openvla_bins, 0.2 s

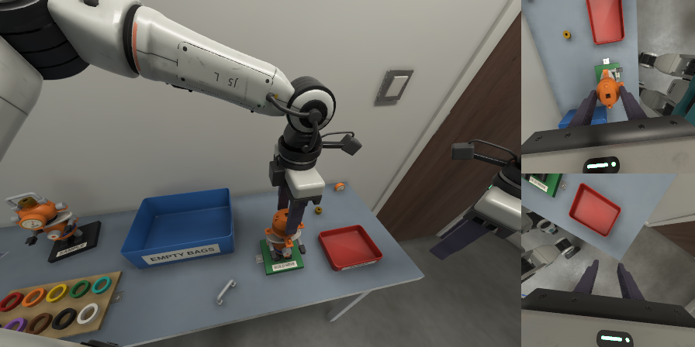R 391 151 368, 0 76 65, 84 -35 41, 45. L 61 102 406, -1 76 65, 19 64 -75, 54. Base. Head 13 40. Camera 530, 0 -77 -64

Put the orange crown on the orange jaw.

128 128 128 128 128 128 89 128 136 135 128 128 128 85 128 128 128 128 128
